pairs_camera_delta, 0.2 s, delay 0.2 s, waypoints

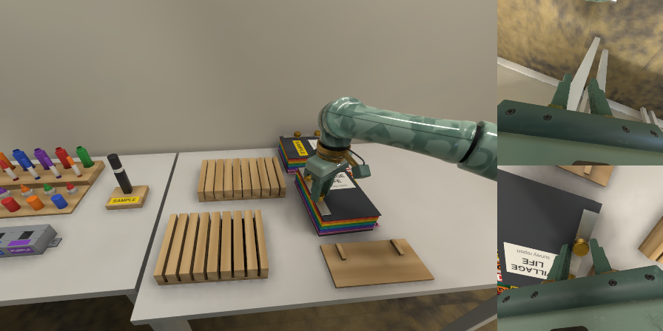R 185 72 562, 0 80 60, -80 36 -48, 32. L -190 487 475, 18 62 77, -97 24 3, 28. Base. Head -12 37. Camera 1337, 0 -80 -61

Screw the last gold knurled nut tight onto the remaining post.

R: position x=+0 y=+0 z=+0 rotation rx=+0.2 ry=-42.2 rz=-32.0 | L: position x=-1 y=+0 z=+1 | base forward=+0 left=+0 turn_left=+0.0
